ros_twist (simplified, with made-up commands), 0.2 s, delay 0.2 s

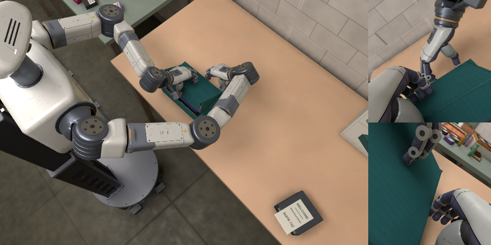R 594 -182 856, -15 13 -98, -5 99 14, 55, tips 15 12 124, 21 82 125, 4 82 125, -13 83 122, -27 85 110. L 475 -150 933, 15 -9 -98, -99 -4 -15, 60, tips 15 -7 124, 21 -81 125, 4 -82 125, -13 -80 121, -27 -79 109. Camera 140 -618 1933, 20 33 -92, 75 -66 -7

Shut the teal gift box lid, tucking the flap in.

right_twist: {linear: {x: 0.000, y: 0.000, z: 0.000}, angular: {x: 0.00, y: 0.00, z: 0.00}}
right_gripper: {position: 0.055}
right_thumb: {thumb_x: 0.000, thumb_y: 0.000, thumb_z: 0.000}
right_index: {index_x: 0.000, index_y: 0.000, index_z: 0.000}
right_middle: {middle_x: 0.000, middle_y: 0.000, middle_z: 0.000}
right_ring: {ring_x: 0.000, ring_y: 0.000, ring_z: 0.000}
right_little: {little_x: 0.000, little_y: 0.000, little_z: 0.000}
left_twist: {linear: {x: 0.000, y: 0.000, z: 0.000}, angular: {x: 0.00, y: 0.00, z: 0.00}}
left_gripper: {position: 0.046}
left_thumb: {thumb_x: 0.000, thumb_y: 0.000, thumb_z: 0.000}
left_index: {index_x: 0.000, index_y: -0.008, index_z: -0.001}
left_middle: {middle_x: 0.000, middle_y: 0.000, middle_z: 0.000}
left_ring: {ring_x: 0.000, ring_y: 0.000, ring_z: 0.000}
left_little: {little_x: 0.000, little_y: 0.000, little_z: 0.000}
